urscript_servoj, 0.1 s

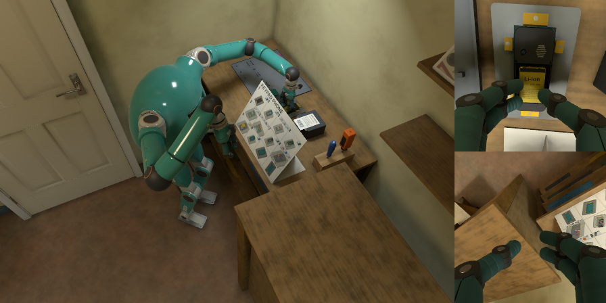R joints 102 79 -41 111 109 -113 -42, 391 -256 1237, 26 2 -97, -23 97 -4, 22, tips 0 -20 145, 12 19 146, -12 19 147. L joints 53 68 -41 92 -102 92 -11, 475 370 869, -2 -1 -100, 74 -67 -1, 17, tips 0 18 145, 12 -16 147, -12 -16 146. Torso joints 475. Base. Camera 669 -943 2275, -23 53 -82, 93 35 -3
servoj([1.7884, 1.3866, -0.7201, 1.9350, 1.9084, -1.9733, -0.7310]) # right
rq_move(211) # right
set_thumb([0.000, -0.020, 0.145]) # right
set_index([0.012, 0.019, 0.146]) # right
set_middle([-0.012, 0.019, 0.147]) # right
servoj([0.9295, 1.1823, -0.7133, 1.6027, -1.7759, 1.6043, -0.1994]) # left
rq_move(221) # left
set_thumb([0.000, 0.018, 0.145]) # left
set_index([0.012, -0.016, 0.147]) # left
set_middle([-0.012, -0.016, 0.146]) # left
set_torso([0.475])
set_base([0.000, 0.000, 0.0000])

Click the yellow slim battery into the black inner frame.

servoj([1.7861, 1.3859, -0.7213, 1.9346, 1.9074, -1.9720, -0.7317]) # right
rq_move(210) # right
set_thumb([0.000, -0.020, 0.146]) # right
servoj([0.9274, 1.1946, -0.7058, 1.6729, -1.7640, 1.6231, -0.1397]) # left
rq_move(217) # left
set_thumb([0.000, 0.018, 0.146]) # left
set_index([0.012, -0.018, 0.147]) # left
set_middle([-0.012, -0.018, 0.146]) # left
set_base([0.000, 0.000, 0.0001])
